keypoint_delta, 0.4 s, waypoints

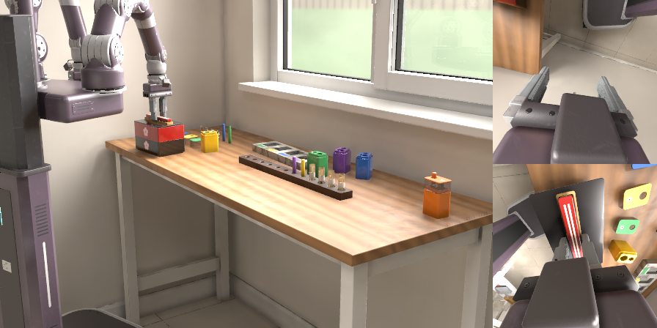R -329 416 2341, -1 100 0, 78 0 63, 28. L -599 369 2351, 0 100 0, -78 0 -63, 94. Base. Camera 1371, 0 25 97, 100 1 0

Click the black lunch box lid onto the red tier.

R509457475500500501500500502 L500500499500501502500499502 B500501501
